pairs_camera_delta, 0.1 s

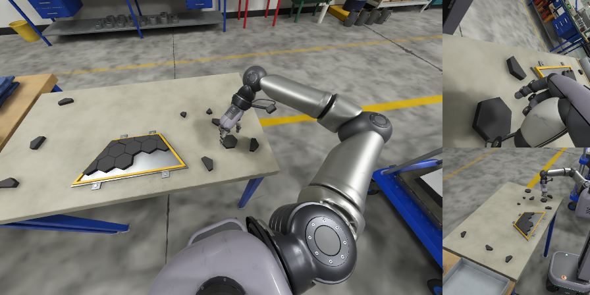R 31 -42 536, 0 53 85, -76 55 -34, 45, tips 13 0 104, 13 78 106, 5 37 62, -8 34 55. Base. Head -21 58. Camera 475, 0 -53 -85

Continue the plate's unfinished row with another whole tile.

position x=+1 y=+5 z=+8 rotation rx=+0.0 ry=+0.8 rz=+1.3 grip=+1 thumb thumb_x=+0 thumb_y=+1 thumb_z=+0 index index_x=+0 index_y=+0 index_z=+0 middle middle_x=+0 middle_y=+0 middle_z=+0 ring ring_x=+0 ring_y=+0 ring_z=-1 | base forward=+0 left=+0 turn_left=+0.0 | head pan=+0.1 tilt=-0.1
